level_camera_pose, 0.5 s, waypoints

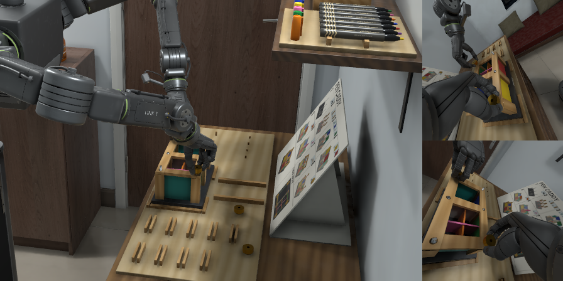R -6 748 1366, 0 100 -1, 66 0 75, 18, tips 11 24 104, 20 55 106, 5 55 104, -8 34 51, -18 33 46. L -72 751 1558, -1 100 1, -24 -2 97, 17, tips 14 -25 104, 21 -52 105, 6 -57 104, -8 -34 52, -17 -33 47. Base. Camera 868, 2 44 90, 100 -4 0
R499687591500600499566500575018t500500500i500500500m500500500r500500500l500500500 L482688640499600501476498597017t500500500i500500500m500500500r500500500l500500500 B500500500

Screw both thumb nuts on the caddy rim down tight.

R499687592499600500593501536004t504511497i499495498m500497499r500500497l500501497 L483687640500600501527499596001t499487496i498507497m499506498r500500497l500500497
